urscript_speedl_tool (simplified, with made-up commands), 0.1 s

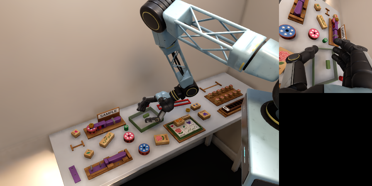R 31 797 899, -80 60 -8, -43 -47 77, 47, tips 0 -36 176, 30 34 178, 0 34 178, -30 34 178. Base. Camera 915, 0 59 81, 100 0 0

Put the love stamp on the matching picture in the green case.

speedl(in_tool([0.139, 0.066, 0.193, -0.26, -0.33, 0.32]), a=5)
rq_move(175)
set_thumb([0.000, 0.000, 0.000])
set_index([0.000, 0.000, 0.000])
set_middle([0.000, 0.000, 0.000])
set_ring([0.000, 0.000, 0.000])
set_base([0.000, 0.000, 0.00])
